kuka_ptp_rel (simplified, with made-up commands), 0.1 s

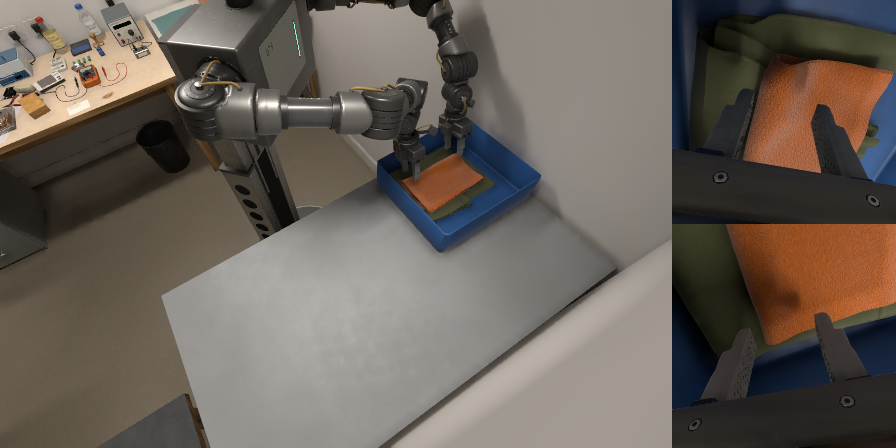R joints 79 -20 -116 66 -74 -11 -49, 476 66 91, 18 -15 -97, 73 -64 23, 50. L joints 85 25 -122 80 -42 -3 15, 600 207 90, 17 -15 -97, 73 -64 23, 50. Torso joints 844. Camera 548 -710 996, -24 48 -85, 95 31 -9

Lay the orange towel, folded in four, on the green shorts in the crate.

R: PTP_REL {A1 1.10, A2 0.59, A3 1.31, A4 2.03, A5 -0.96, A6 0.40, A7 1.06}
L: PTP_REL {A1 1.36, A2 0.21, A3 0.25, A4 1.01, A5 -1.74, A6 0.53, A7 0.69}
